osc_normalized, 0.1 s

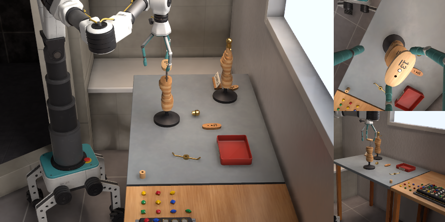R 386 -399 299, -1 1 -100, 93 -37 -1, 106, tips 0 -66 200, 49 26 200, -50 27 199. Base. Camera -366 -2156 1285, 34 77 -54, 91 -41 0

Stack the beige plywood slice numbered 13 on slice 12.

[0.002, 0.000, -0.017, 0.000, 0.000, 0.000, -0.04, 0.000, 0.000, 0.000, 0.000, 0.000, 0.000, 0.000, 0.000, 0.000, 0.000, 0.000, 0.000]
